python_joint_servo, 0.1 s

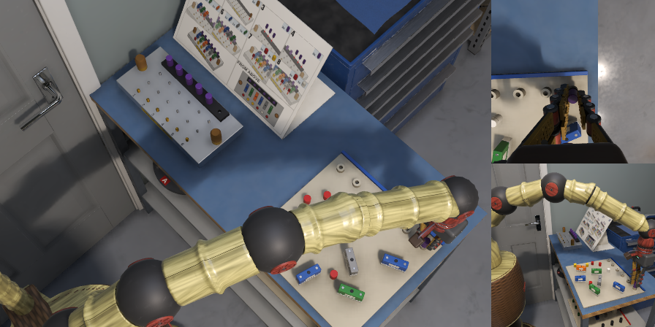R joints 17 50 16 52 0 61 -23, 782 -227 54, 0 0 -100, 10 -100 0, 15. Torso joints 250. Camera 185 -400 1658, 22 33 -92, 80 -60 -3
arm.servo_j([0.296, 0.878, 0.281, 0.902, 0.004, 1.073, -0.394])
arm.gripper.move(0.015)
torso.move(0.250)

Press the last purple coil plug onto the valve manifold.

arm.servo_j([0.286, 0.832, 0.281, 0.928, 0.003, 1.091, -0.384])
arm.gripper.move(0.000)
